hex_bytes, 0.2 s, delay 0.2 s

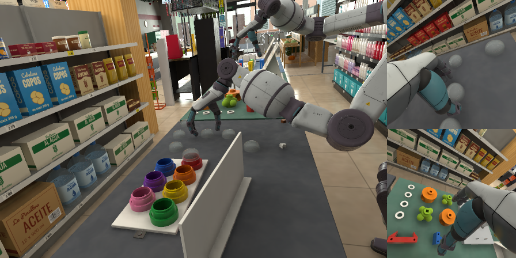R 266 131 1364, 0 100 0, -81 0 59, 119, tips 21 -14 152, 30 130 154, 6 130 155. L 8 368 967, 1 100 -1, 99 -1 16, 74, tips 21 -11 153, 30 -106 155, 6 -104 155. Base. Camera 402, -4 35 94, 99 12 0

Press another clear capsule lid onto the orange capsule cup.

8008008008008008000008008008008008008008008008007F780080C80080080089E80181480080080080080082C801800800800
